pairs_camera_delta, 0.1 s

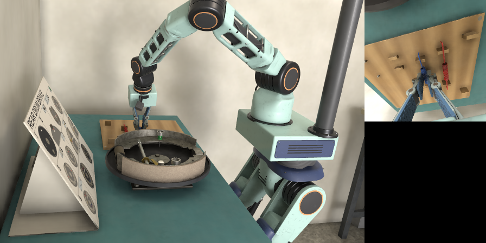R -159 24 1398, -11 76 64, -97 6 -24, 11. Base. Camera 514, 9 -94 -32

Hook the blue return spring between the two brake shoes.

position x=+1 y=-6 z=-2 rotation rx=-0.1 ry=+0.0 rz=+0.1 grip=-11 | base forward=+0 left=+0 turn_left=+0.0
